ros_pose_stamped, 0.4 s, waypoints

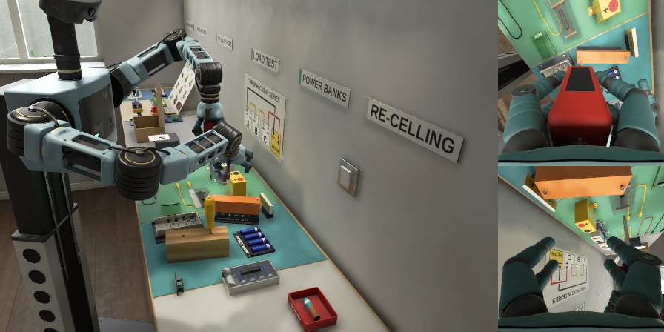R 497 132 236, 2 72 -69, -100 4 1, 69, tips 19 -43 131, 19 43 131, -19 43 131, -19 -43 131. L 413 164 302, 0 2 -100, 100 1 0, 35, tips 19 24 130, 19 -26 131, -19 -25 131, -19 23 130. Base. Camera 626 -1009 762, -6 90 -42, 100 8 3
right_pose: {position: {x: 0.4966, y: 0.1318, z: 0.2359}, orientation: {x: -0.636, y: 0.665, z: 0.274, w: 0.281}}
right_gripper: {position: 0.0692}
right_thumb: {thumb_x: 0.0189, thumb_y: -0.0427, thumb_z: 0.1313}
right_index: {index_x: 0.0186, index_y: 0.0427, index_z: 0.1311}
right_middle: {middle_x: -0.0186, middle_y: 0.0431, middle_z: 0.1309}
right_ring: {ring_x: -0.0186, ring_y: -0.0427, ring_z: 0.1309}
left_pose: {position: {x: 0.4135, y: 0.1642, z: 0.3018}, orientation: {x: -0.705, y: -0.709, z: -0.008, w: 0.006}}
left_gripper: {position: 0.0346}
left_thumb: {thumb_x: 0.0188, thumb_y: 0.0244, thumb_z: 0.1301}
left_index: {index_x: 0.0186, index_y: -0.0265, index_z: 0.1310}
left_middle: {middle_x: -0.0186, middle_y: -0.0247, middle_z: 0.1306}
left_ring: {ring_x: -0.0186, ring_y: 0.0228, ring_z: 0.1303}
base: {forward: 0.0000, left: 0.0000, turn_left: 0.000}

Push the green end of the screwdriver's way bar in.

right_pose: {position: {x: 0.4955, y: 0.1354, z: 0.1501}, orientation: {x: -0.637, y: 0.669, z: 0.264, w: 0.278}}
right_gripper: {position: 0.0696}
right_thumb: {thumb_x: 0.0189, thumb_y: -0.0429, thumb_z: 0.1313}
right_index: {index_x: 0.0186, index_y: 0.0429, index_z: 0.1311}
right_middle: {middle_x: -0.0186, middle_y: 0.0432, middle_z: 0.1313}
right_ring: {ring_x: -0.0186, ring_y: -0.0429, ring_z: 0.1309}
left_pose: {position: {x: 0.4132, y: 0.1615, z: 0.3033}, orientation: {x: -0.705, y: -0.709, z: -0.009, w: 0.006}}
left_gripper: {position: 0.0197}
left_thumb: {thumb_x: 0.0184, thumb_y: -0.0084, thumb_z: 0.1143}
left_index: {index_x: 0.0186, index_y: 0.0224, index_z: 0.0991}
left_middle: {middle_x: -0.0186, middle_y: 0.0212, middle_z: 0.1007}
left_ring: {ring_x: -0.0186, ring_y: -0.0208, ring_z: 0.1025}
base: {forward: 0.0000, left: 0.0002, turn_left: 0.000}
